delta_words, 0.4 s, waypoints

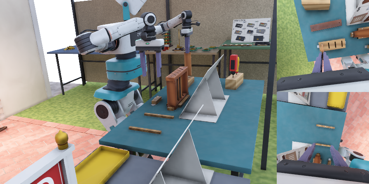R 40 314 1231, 0 100 1, -89 0 45, 66. L 336 337 1909, 1 100 0, -46 0 -89, 6. Base. Camera 577, -2 31 95, 100 8 0

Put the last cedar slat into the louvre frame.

R down 1 tipaway 0 L left 19 up 62 near 63 cw 8 close 6 B500500500
